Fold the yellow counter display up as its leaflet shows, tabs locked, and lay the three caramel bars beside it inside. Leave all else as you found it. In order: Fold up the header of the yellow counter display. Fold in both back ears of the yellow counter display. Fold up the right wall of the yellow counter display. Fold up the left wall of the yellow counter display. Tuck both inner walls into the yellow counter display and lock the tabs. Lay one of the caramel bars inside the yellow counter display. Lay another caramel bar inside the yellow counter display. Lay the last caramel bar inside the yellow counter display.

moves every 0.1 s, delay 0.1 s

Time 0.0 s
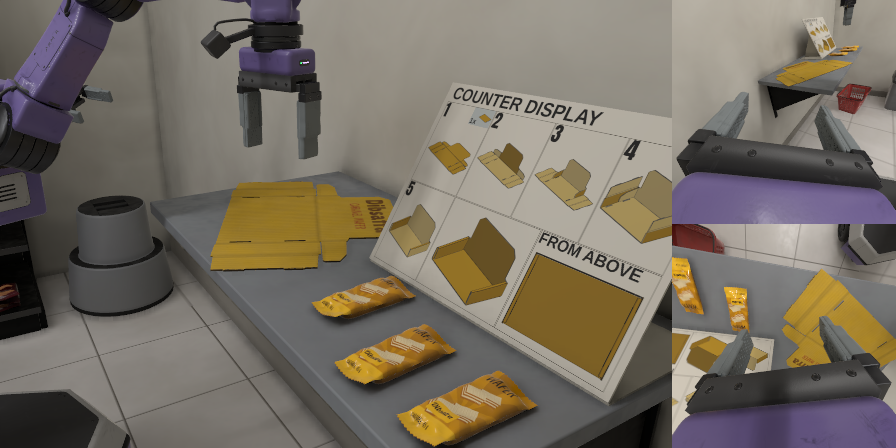C520 R479548447500600500424500564094e411494497 L356560608591507460460533415094e222559621

hold
R500498500 L500498500
R500493500e500493500 L500493500e500493500
R500485500e500485500 L500485500e500485500
R500476500e500477500 L500476500e500477500
R500469500e499473498 L499470500e500474500
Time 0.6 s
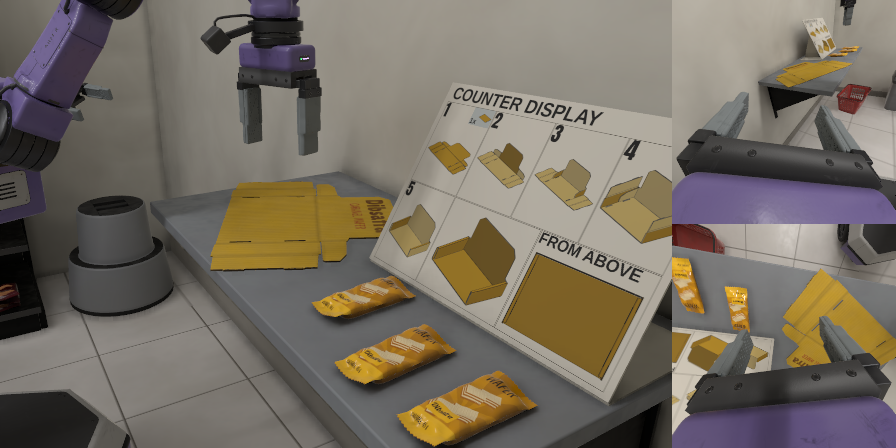C520 R479546447500600500424500564094e411492497 L356558608591507460460533415094e222557621

R500468500e499472498 L499468500e500473500
R500470500e499472499 L500470500e500473500
R499472500e500473500 L500471500e500472500
R500473500e500474500 L500473500e500473500
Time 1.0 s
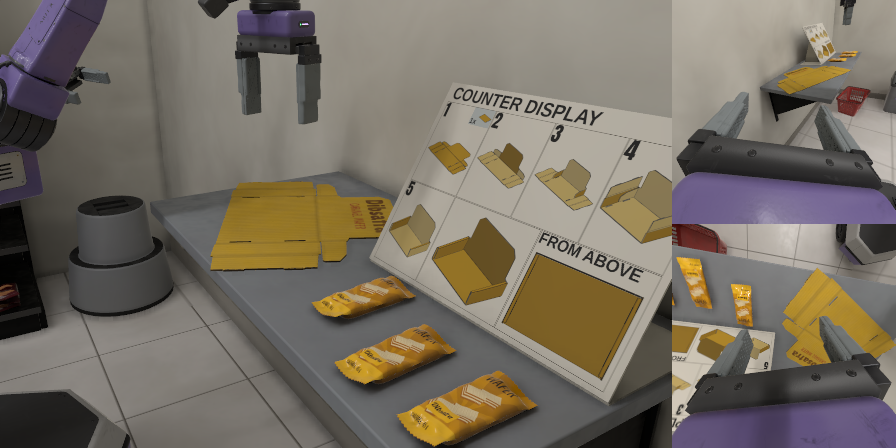C520 R479534447500600500424500564094e410481496 L356547608591507460460533415094e222545621

R500475500e500474500 L500475500e500474500
R500475500e500474500 L500475499e500474500
R500475500e500474500 L500474500e500474500
R500474500e500474500 L500474500e500474500
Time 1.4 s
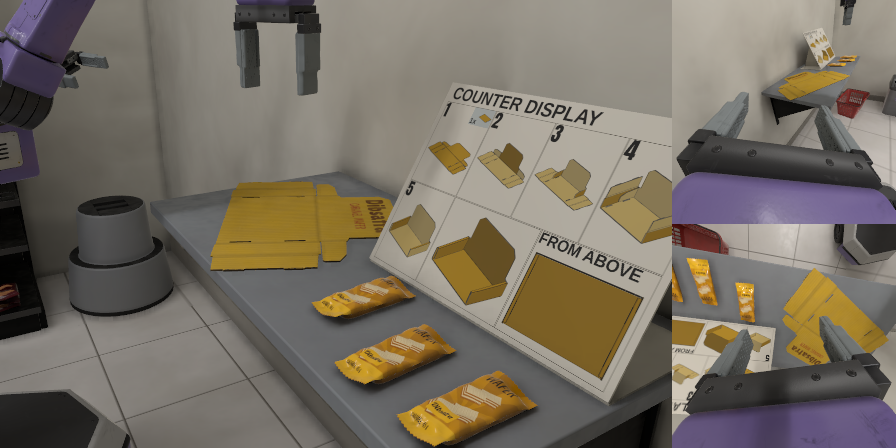C520 R479526447500600500424500564094e410472496 L356538608591507460460533415094e222536621

R500474500e500474500 L500475500e500475500
R500476500e501474501 L500477500e500475500
R500481500e502476502 L500481500e500476499
R500489500e501484502 L500488500e500484499
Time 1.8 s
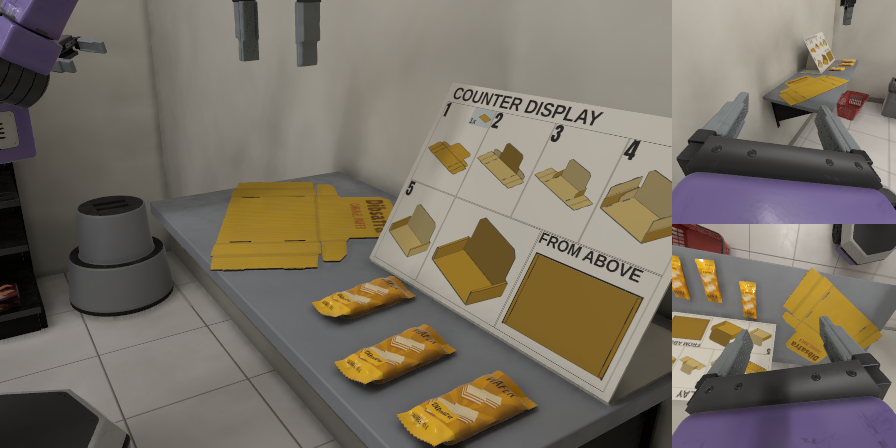C520 R479517447500600500424500564094e411463497 L356529608591507460460533415094e222528621

Re501492501 L500495500e500492500
R500499500
hold
hold
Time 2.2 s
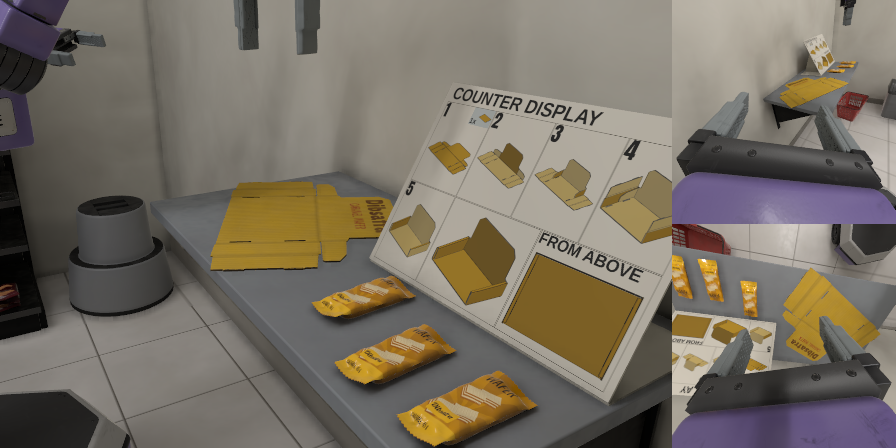C520 R479515447500600500424500565094e411461497 L356527608591507460460533415094e222526621

R500500500
R501505503501502500500
R503516510503506501500
R504532520506511503500e503502497
R505548532509516505500e504503495
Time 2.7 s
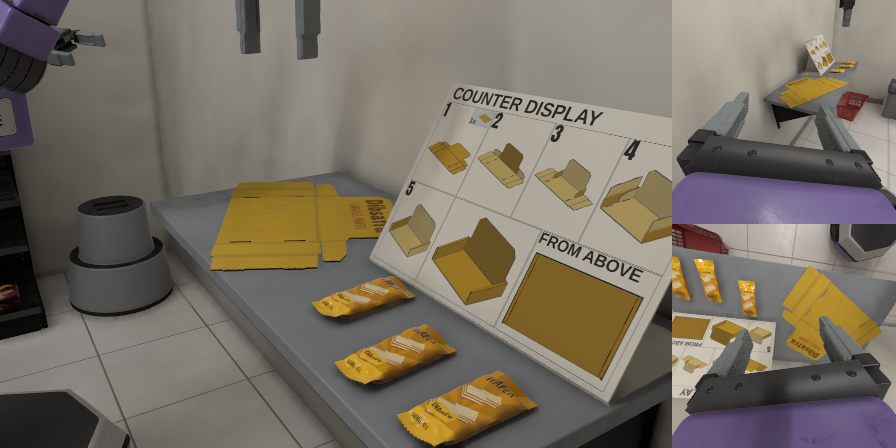C520 R479518449500600502426498567094e411462497 L356527608591507460460533415094e222526621

R504563545512522507500e505503492
R499574559513527510500e507504493
R491582575514531514500e508505492
R481585590513533518500e508506492
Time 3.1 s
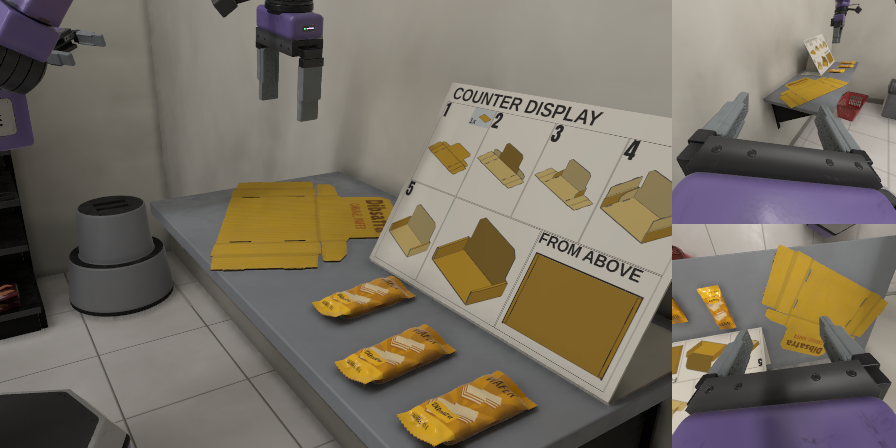C520 R480543468491598518451480585094e414463495 L356527608591507460460533415094e222526621

R467583603512534522500e508507492
R452577614510535525500e508507491
R437566620507534528500e508506491
R422551622504532530500e507505490
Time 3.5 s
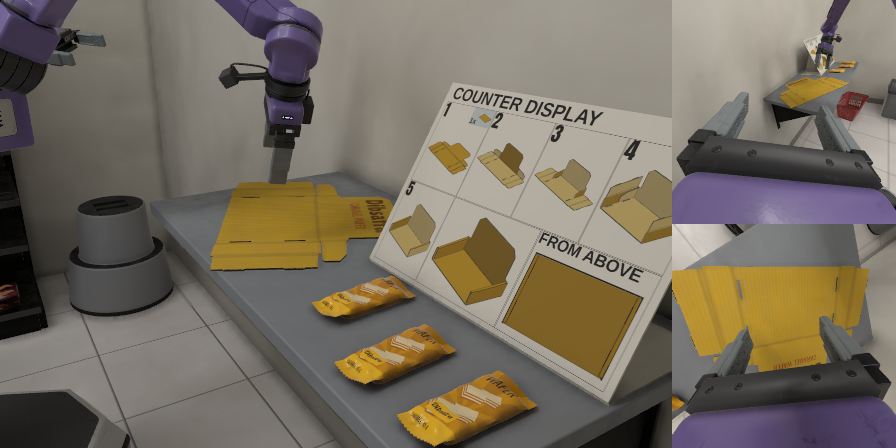C520 R466571504476590536496462592094e417466493 L356527608591507460460533415094e222526621

R410535618501529531500e507505490
R400520609498526530500e505505490
R396505597496523529500e504505490
R396494582495519526500e504504490
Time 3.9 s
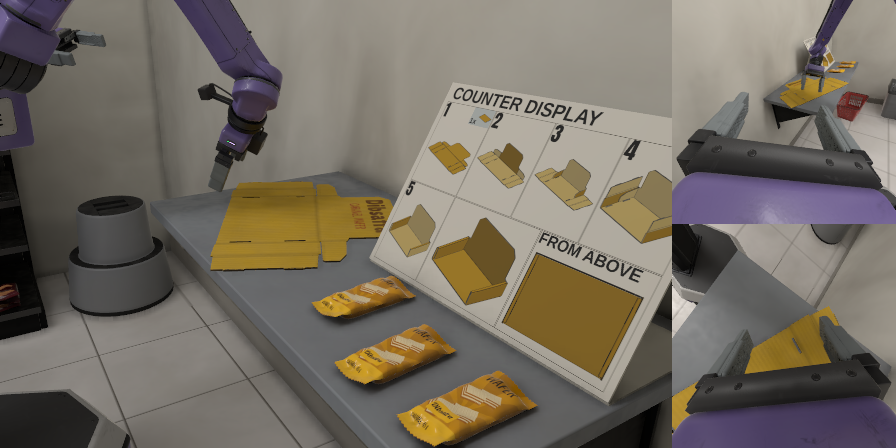C520 R440580538461581545534467588094e418467491 L356527608591507460460533415094e222526621

R400485566494516523500e504504489
R409480550494513520500e503503490
R420478536494511517500e503503490
R434479525495508513500e502503492
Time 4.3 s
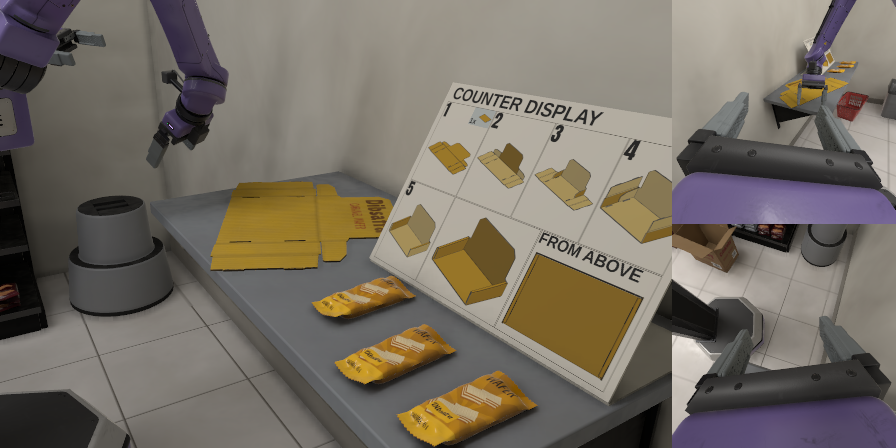C520 R404575562449572547558488581094e419468488 L356527608591507460460533415094e222526621

R448483516496506510500e502503493
R464488509498504507500e502502495
R480493505e502502496
R492496502
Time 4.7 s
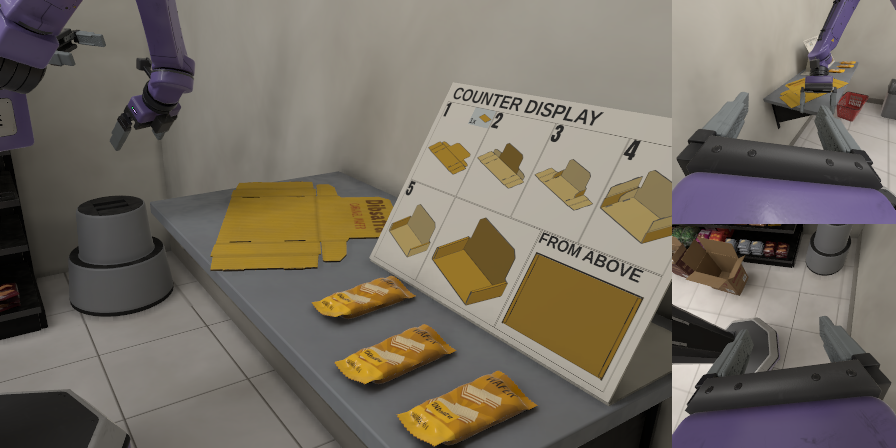C520 R389570567445569548563497577094e420469486 L356527608591507460460533415094e222526621

hold
hold
hold
hold
B500500497
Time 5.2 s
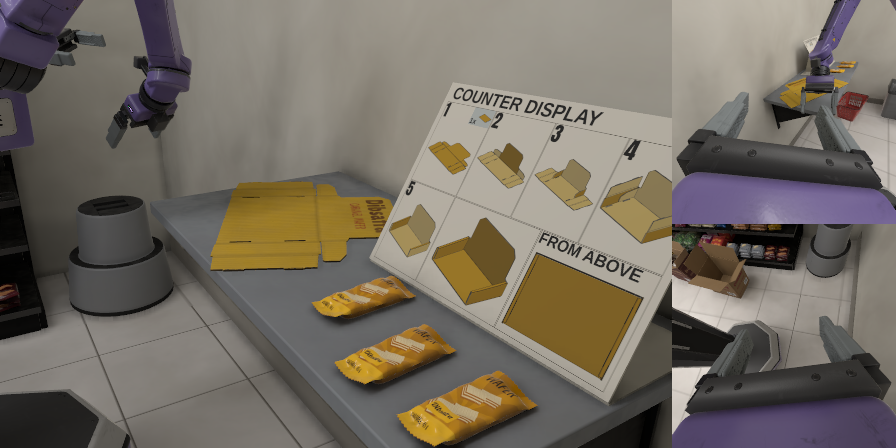C520 R389570567445568548563497577094e420469486 L356527608591507460460533415094e222526621

B500500490
B500500481
B500500472
R500500499 B500500464
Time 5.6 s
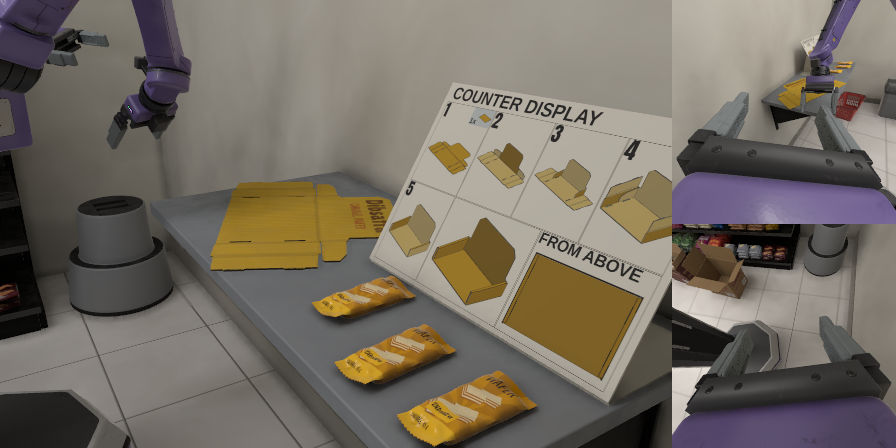C520 R391570564447568550566497575094e418469481 L360527606589507456456533416094e227526624

R500500499 B500500456
R500500499 L501500499 B500500449
B500500442
B500500435
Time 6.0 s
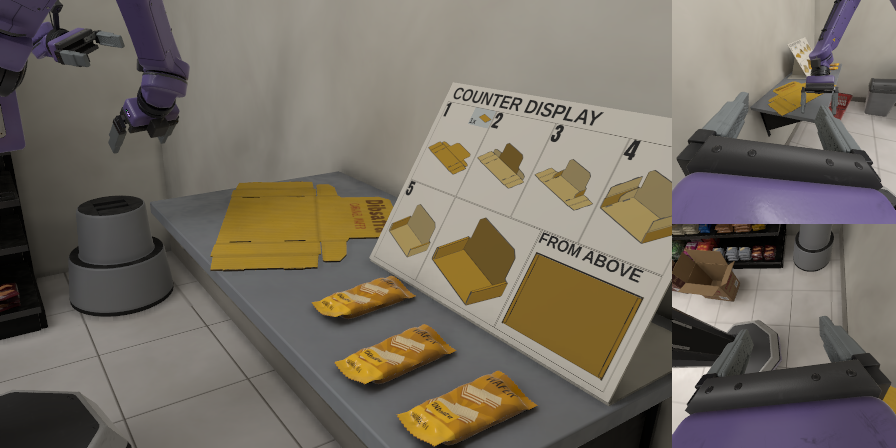C520 R396570552454568557576497565094e413469467 L371527598583507444445533423094e242525635

B500500429
R500500499 B500500424
B500500420
B500500416
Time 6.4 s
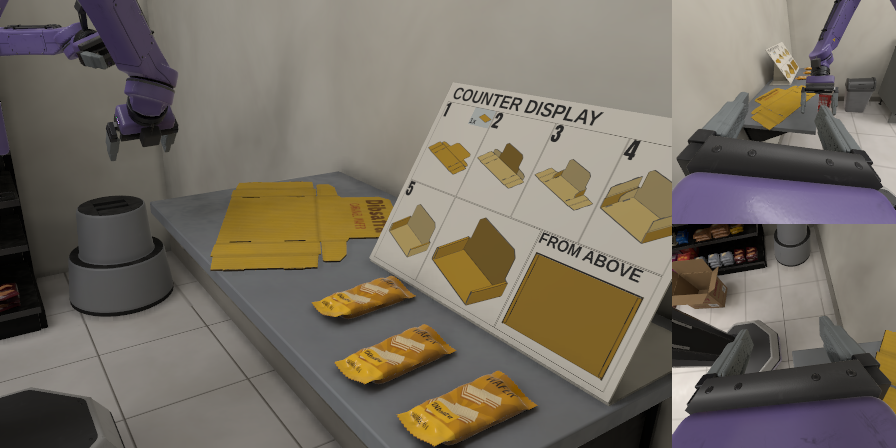C520 R401570536465568564586497551094e404469452 L385527586572507431433533434094e261525644

B500500413
B500500410
B500500409
B500500408
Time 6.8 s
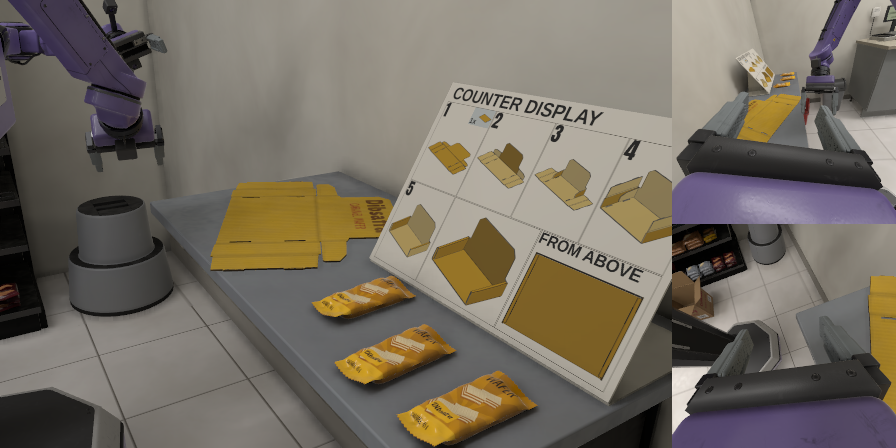C520 R403570514481568571596497528094e386469432 L399527567553507415419533452094e292525652

B500500409
B500500409
B500500411
B500500413
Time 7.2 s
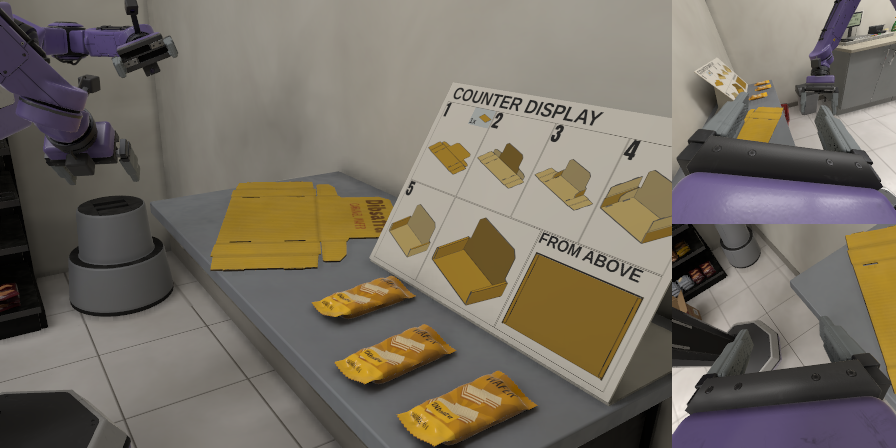C520 R398570488502568573600497501094e356469413 L409527540527507404409533477094e334525651

B500500417
B500500421
B500500426
B500500432
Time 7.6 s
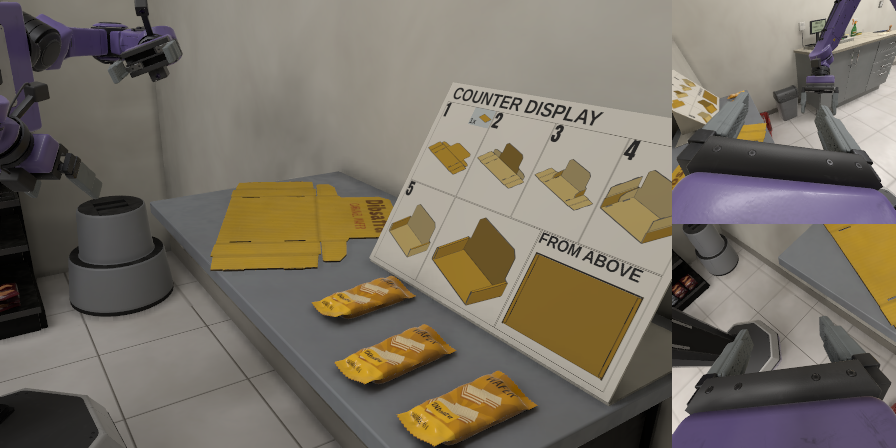C520 R391570472516568572598497481094e337469407 L412527520508507401406533495094e357525645

B500500438
B500500445
B500500452
B500500460
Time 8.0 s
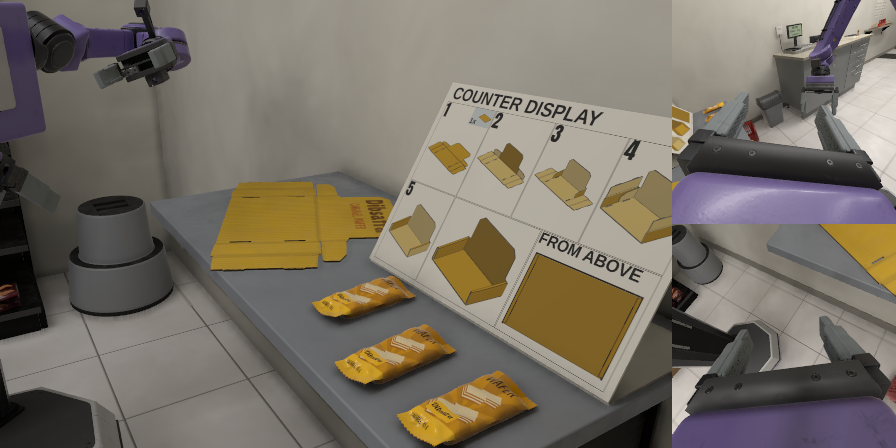C520 R382570459528568568594497465094e317469404 L411527503491507401406533511094e378525635

B500500467
L500500501 B500500476
R501500501 B500500484
hold
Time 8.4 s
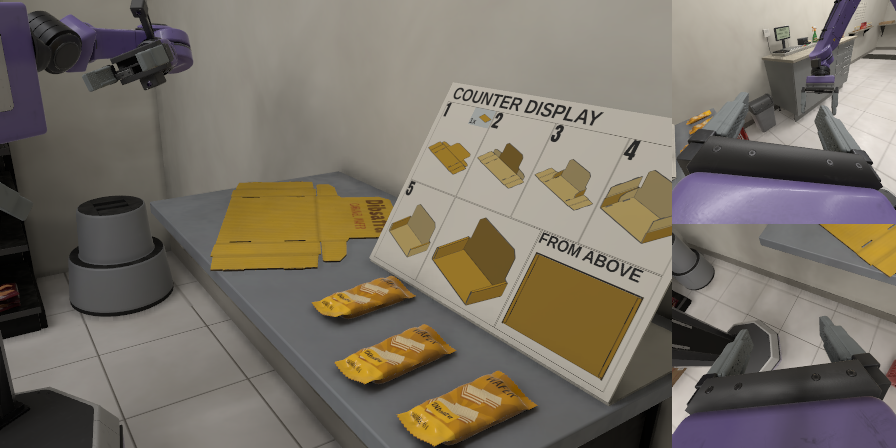C520 R377570453534568565590497457094e305469404 L409527494482507402408533519094e390526627

B505500505
L500500501 B515500521
L502500501 B527501538
R504501500 B538502553
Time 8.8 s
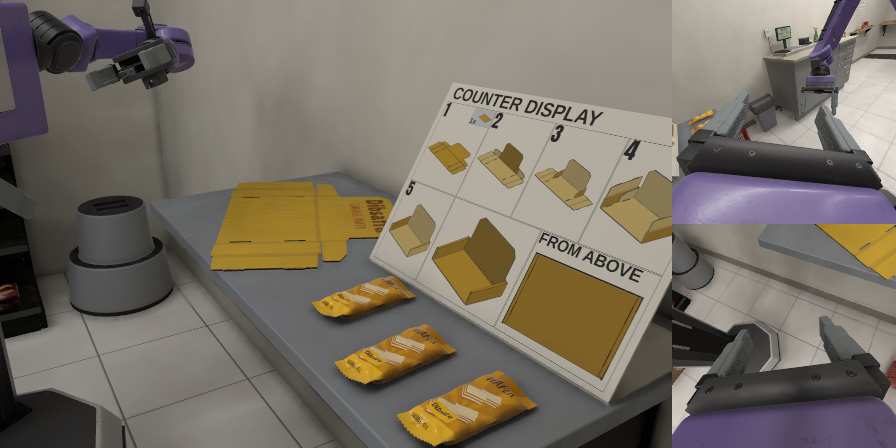C520 R383570454531568566592496461094e315469401 L414527497487507401407534515094e390526629

B547503565
L502501501 B554503572
B557504577
L500500501 B557504578
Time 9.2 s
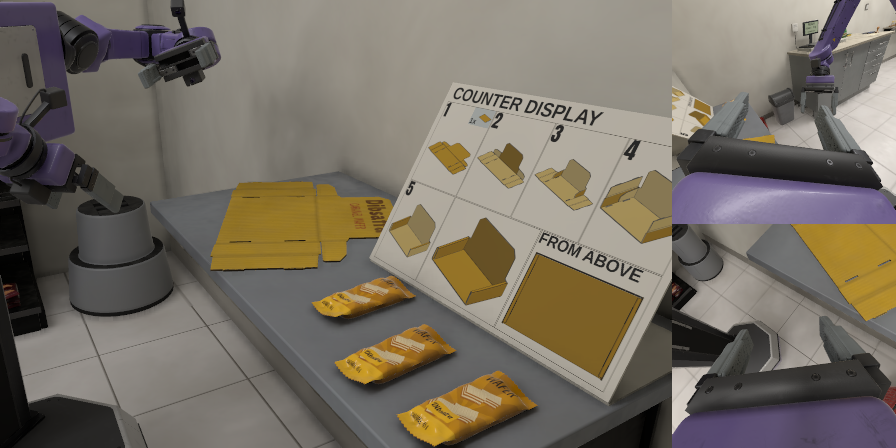C520 R414570462518568571598497479094e356469397 L435527510506507400406533497094e386526634

L500500501 B555504575
B549503565
B541502555
B530501541
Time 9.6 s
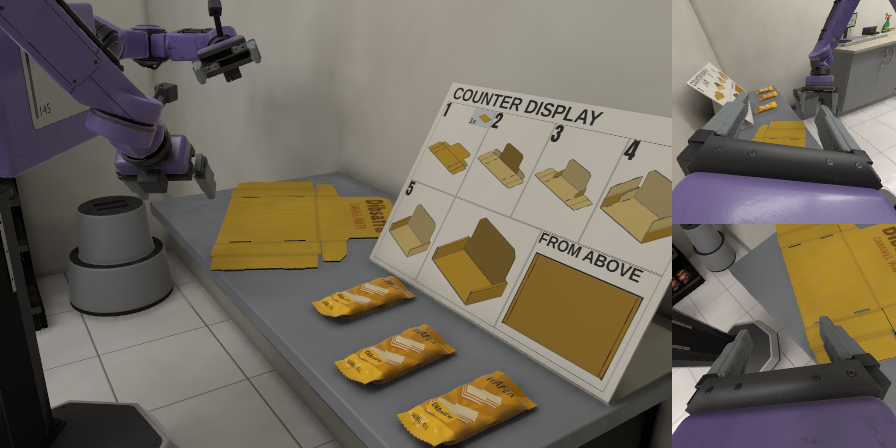C520 R439570474505568573600497496094e389469399 L452528525523507403408533481094e382527638

B519501525
hold
R498499498 L498499498
R498499498 L498499498
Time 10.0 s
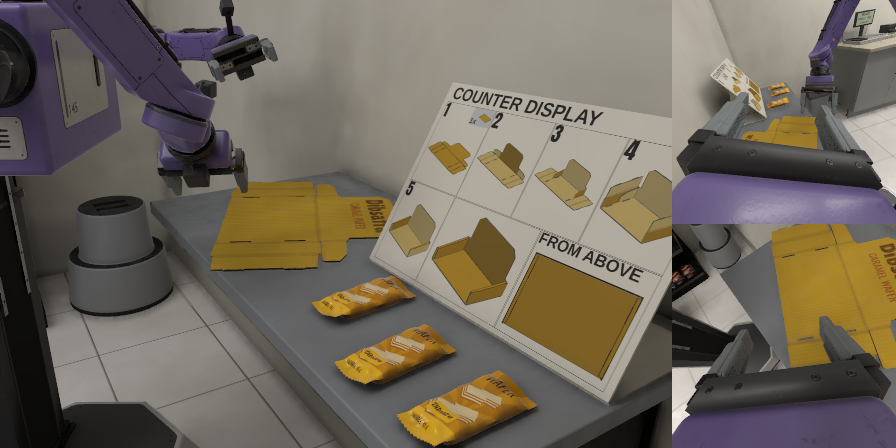C520 R448570479500568573600497502094e406469403 L457528531529507404409533475094e379527640

hold
hold
hold
hold
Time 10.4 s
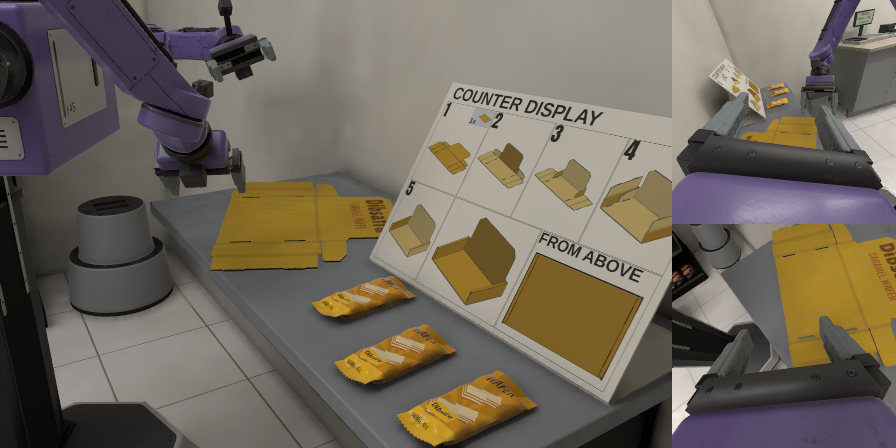C520 R447570479501568573600497502094e405469402 L457527530529507404409533475094e380526640

hold
R500498500 L500498500
R500493500e500493500 L500493500e500493500
R500486500e500486500 L500486500e500486500
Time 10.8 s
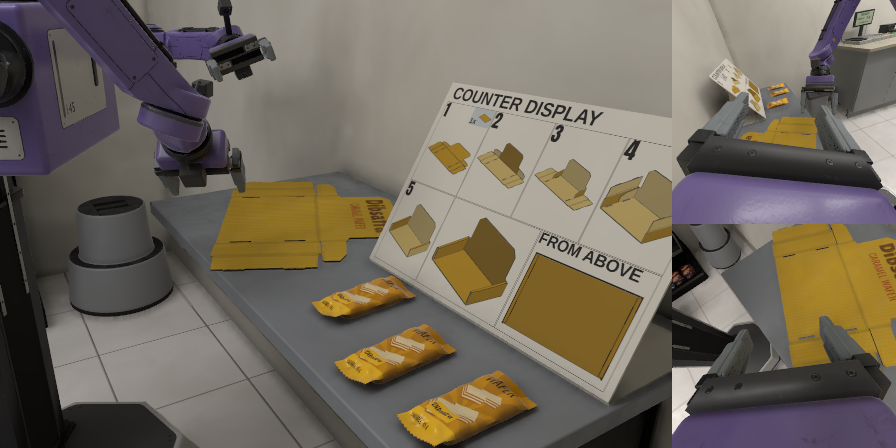C520 R447570479501568573600497502094e405468402 L457527530529507404409533475094e380526640

R500481500e501481499 L499481500e500480500
R499483500e501483500 L499483500e500482500
R500490500 Le500488500
hold
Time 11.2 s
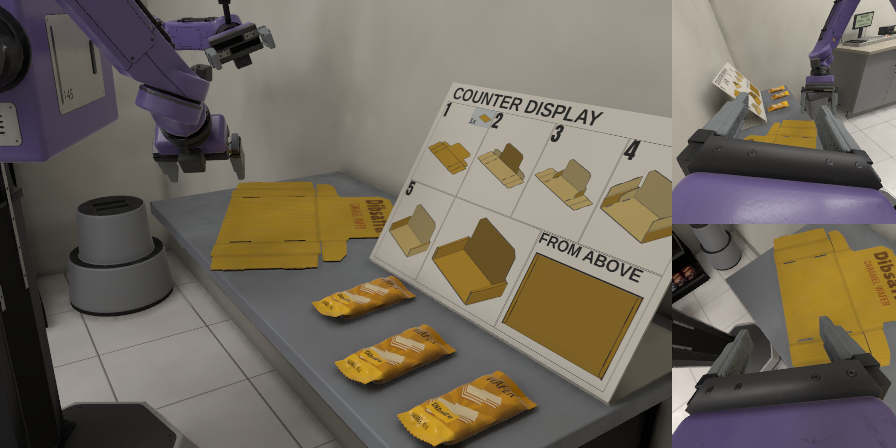C520 R447564479501568573600497502094e405464402 L457521530529507404409533475094e380521640

hold
hold
hold
R505520506500499500480 L513513491504501503500
R510540512500498500476 L527526482508501506500
